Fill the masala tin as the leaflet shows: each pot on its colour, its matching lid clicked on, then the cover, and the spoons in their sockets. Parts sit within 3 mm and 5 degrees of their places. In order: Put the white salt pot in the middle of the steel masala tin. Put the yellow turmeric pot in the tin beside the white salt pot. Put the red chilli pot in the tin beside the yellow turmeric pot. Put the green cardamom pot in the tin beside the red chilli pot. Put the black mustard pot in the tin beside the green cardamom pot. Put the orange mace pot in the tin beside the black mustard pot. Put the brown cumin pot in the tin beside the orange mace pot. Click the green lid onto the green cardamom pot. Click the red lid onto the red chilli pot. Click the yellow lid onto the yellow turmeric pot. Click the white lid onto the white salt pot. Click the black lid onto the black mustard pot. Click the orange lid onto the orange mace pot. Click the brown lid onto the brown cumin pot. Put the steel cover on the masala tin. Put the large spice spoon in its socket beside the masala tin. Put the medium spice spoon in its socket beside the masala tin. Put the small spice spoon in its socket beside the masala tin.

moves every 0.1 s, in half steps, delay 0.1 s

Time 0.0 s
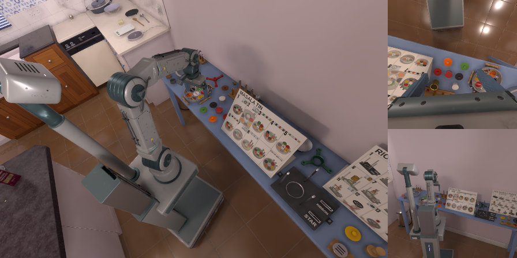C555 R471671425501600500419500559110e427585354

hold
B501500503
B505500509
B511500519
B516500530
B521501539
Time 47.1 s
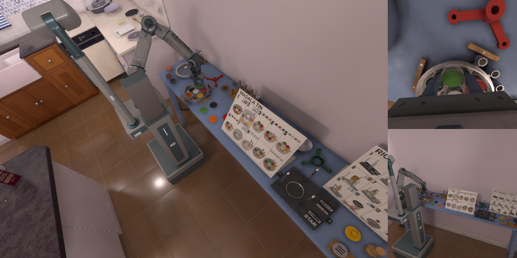C555 R465738514500600500590500456053e402625542

hold
hold
R499494502
R499474502
R497452501
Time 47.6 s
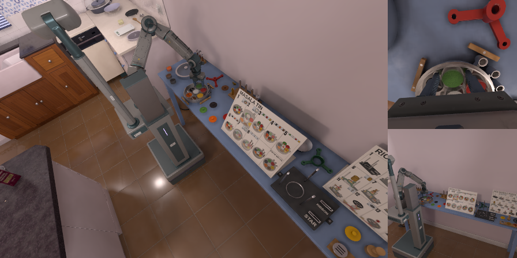C555 R465738514500600500590500456058e402625542

R489448503500492500500
R478458511500484500512
R467472516500474500500
R458484521500466500500
R452492522500464500500
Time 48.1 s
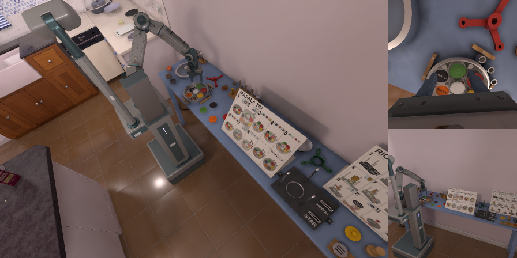C555 R460727516500600500594500466070e393617539

R451496524500462500500e458478494
R451498524499462502500e461480493
R452498522499464502500e464478488
R452500522500464500500
R452500522500464500500
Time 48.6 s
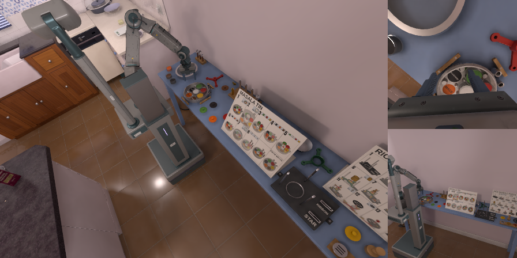C555 R447726522500600500600500500070e382610536

R451500524500462500500
R452500522500462500500
R454498523500464500500
R451500524500464500500
R451502524499464502500
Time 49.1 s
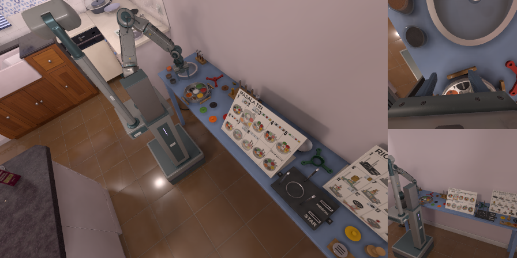C555 R435726528501600500594499535070e373604531

R452502522499464502500
R452502522500462500500
R452504522500462500500
R452506522500464500500
R454508523500464500500
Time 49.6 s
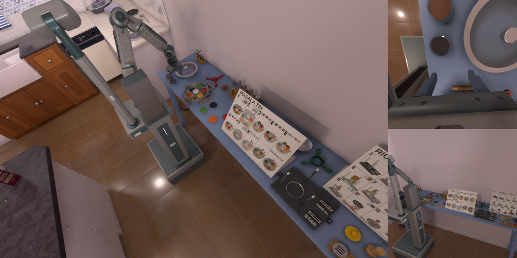C555 R422726535500600500576500565070e366600526

R452508522502464501500
R452508522499464502500
R458508521499466502500
R463508519500472500500
R479506509500484500500
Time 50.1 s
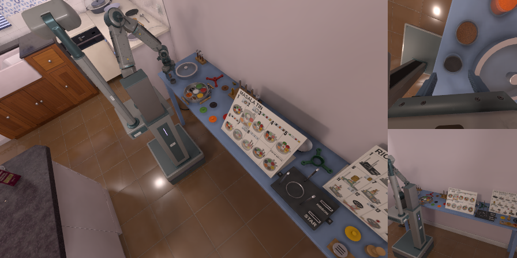C555 R409729541500600500551500586070e362598524

hold
hold
hold
R499512502502500501496
R501526503
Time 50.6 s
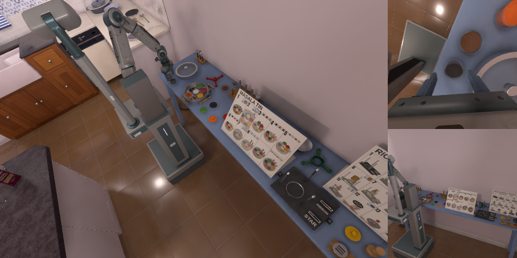C555 R407730542500600500544500590070e361598524

R503534504
R503534504
R502530501
R502524501
R500514500
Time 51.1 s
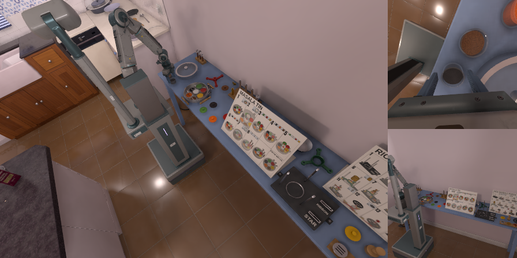C555 R407738543500600500544500590066e366602530

hold
hold
R500500500500500500475
hold
hold
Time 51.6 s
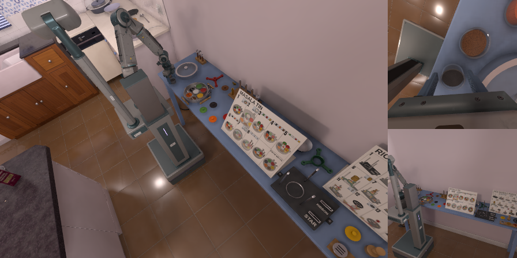C555 R407739543500600500544500590053e368603531

hold
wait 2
R503482499500502500500
R506462497
R519446485500508500500
R538440470500514500500
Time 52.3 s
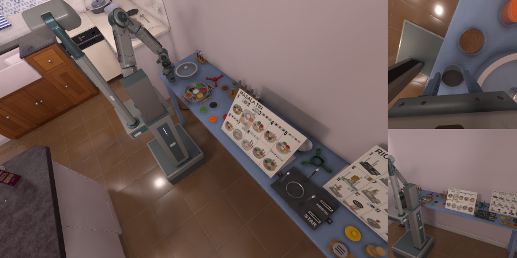C555 R408734542500600500545500589052e365601528

R558442458500520500500
R569450450498526499500
R576466445498528499500
R580482442498528499500
R582500442500530500500e551516522
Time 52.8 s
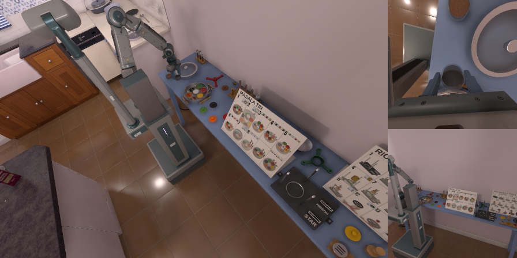C555 R425721530500600500564500577052e368596519

R581512441500530500500
R573520446500528500500
R564522450500524500500
R552518462499518497500
R535514476499512497500
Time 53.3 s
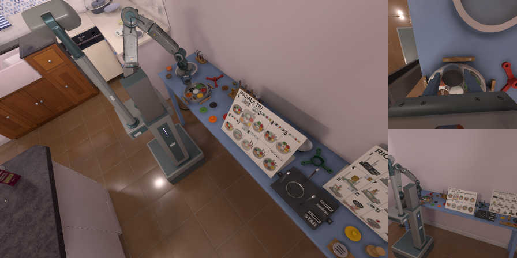C555 R445725515499600500581500559052e384602525

R518508487
R505502496500502500500
hold
hold
R503518499
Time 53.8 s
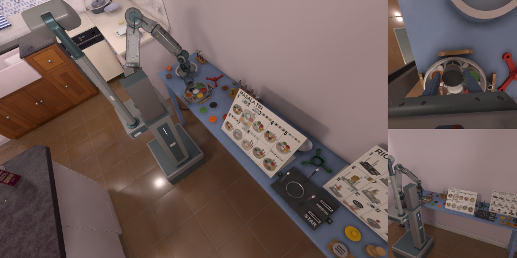C555 R448727513500600500583500555052e389604526

R504534497
R504540497
R500536500
R498532499
R498528499
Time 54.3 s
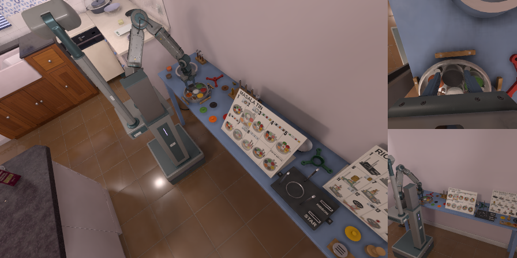C555 R448735512500600500583500555052e395608529

R500516500
hold
hold
hold
R500502500500500500510
R500502500500500500505
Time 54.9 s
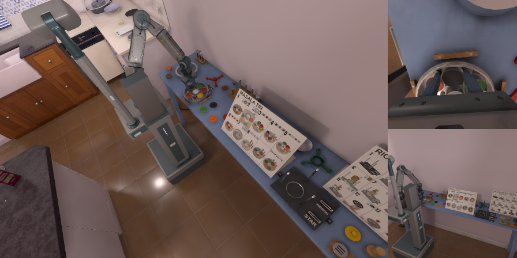C555 R448738512500600500583500555052e398610529

hold
hold
R500484500
R500460500
R495450506500498500500
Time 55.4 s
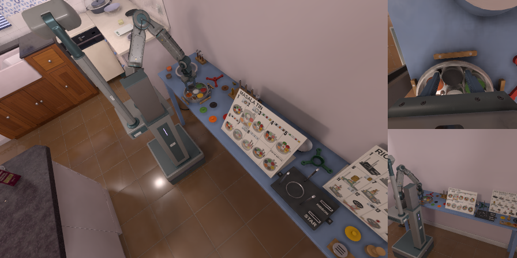C555 R449736512500600500583500555057e397609529

R486458518500492500500
R471472539500484500513
R453484564500474500500
R441492582500468500500
R436498588500464500500
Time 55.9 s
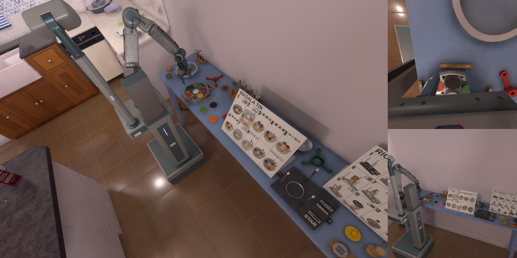C555 R441728523500600500574500567057e385603527

R435500590500464500500
R434498592500464500500
R434498592500462500500
R432500591499462502500
R433500589499464502500
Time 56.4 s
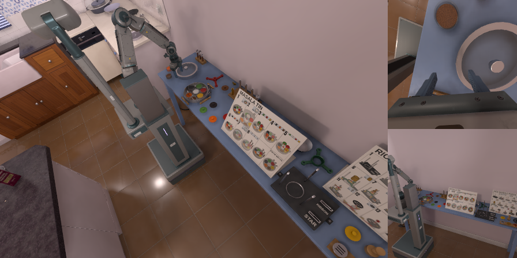C555 R423727547501600500547500588070e370602529

R435500590502464501500
R435502590502462501500e457516518
R434504592500462500500
R435506590500464500500
R439508583502466501500
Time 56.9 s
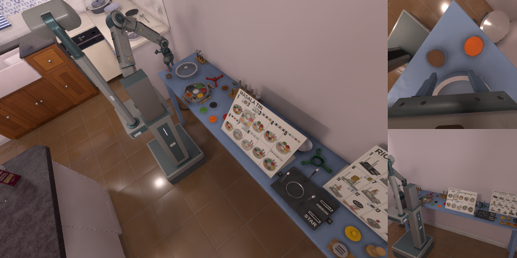C555 R405728572501600499514501599070e357606534

R449508568502472501500
R461508552500480500500
R477506531500488500500
R491502513502494501500
hold
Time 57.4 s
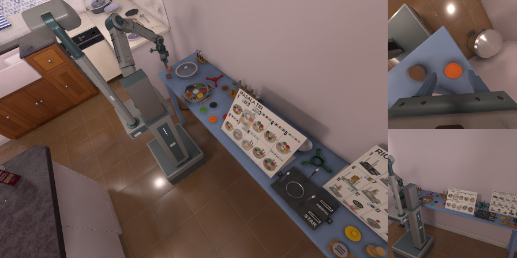C555 R395730586500600499494501600070e351611539

hold
hold
R500512500500500500496
R501526498
R500534500
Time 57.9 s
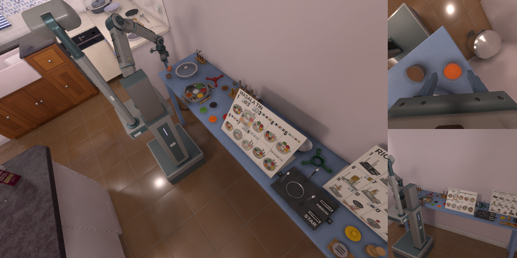C555 R395731586500600500494500600066e352611539

R502534501
R502528501
R500522500
R500512500
hold
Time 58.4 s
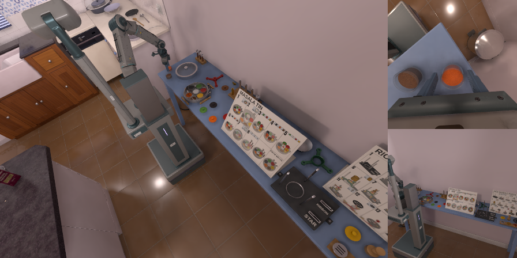C555 R395739587500600500494500600066e354615543

hold
R498500499500500500475
hold
R500500500
hold
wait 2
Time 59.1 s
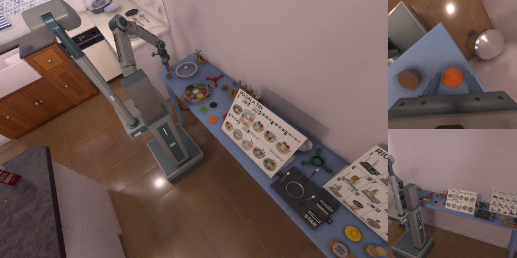C555 R395739586500600500494500600053e354615544

R502480496
R506460489
R517446468
R528442447
R534446434
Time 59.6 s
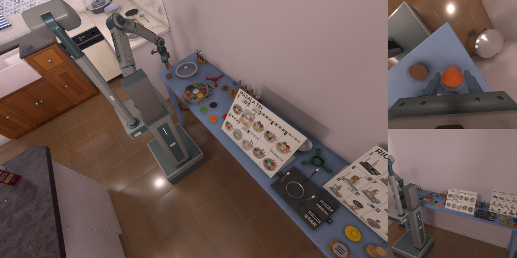C555 R397730582500600500494500600053e354610539

R536458431
R540476424
R544488415
R547494410
R549498406
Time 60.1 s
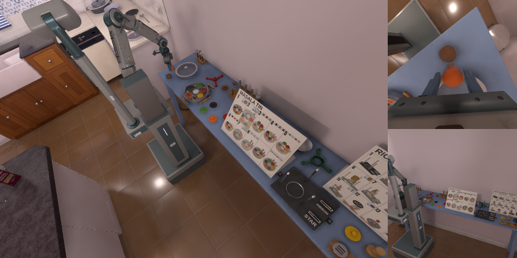C555 R408722561500600501494499600053e360599526

R550500404
R550500404
R550498404
R550498404
R550500404
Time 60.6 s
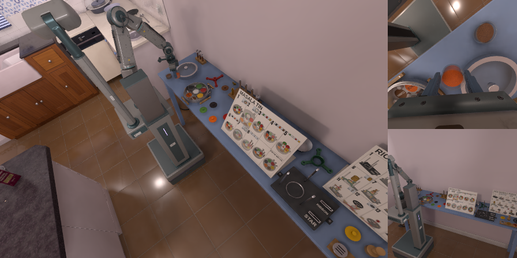C555 R422722535500600501494499600053e371594516

R549502406
R549504406
R549510406
R546514411
R542516420
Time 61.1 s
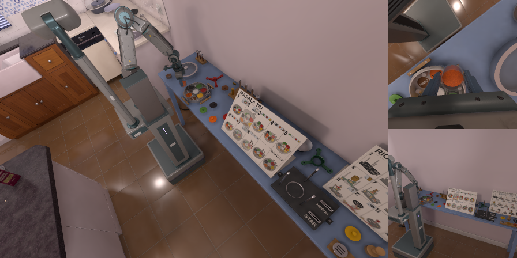C555 R435724510500600501494499600053e384592508

R531516440
R522512457
R511506479
hold
hold
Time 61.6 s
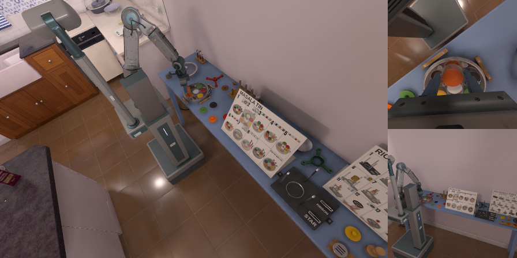C555 R441727497500600500494500600053e394594506

hold
hold
R502516501e515510515
R504534502
R504540502
